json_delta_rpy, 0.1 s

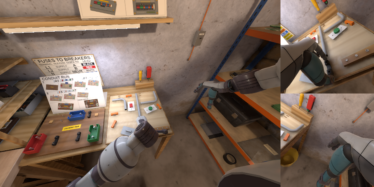R 500 -481 1064, 0 0 -100, 100 0 0, 119, tips 21 -14 152, 30 130 154, 6 130 155. L 417 -66 893, 0 1 -100, -99 -11 0, 40, tips 21 -17 153, 21 -99 155, 9 -54 93. Base. Head -8 45. Camera 140 -11 1526, 70 -10 -71, -14 -99 0

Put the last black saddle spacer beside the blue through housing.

{"left": {"grip": 0.33}}
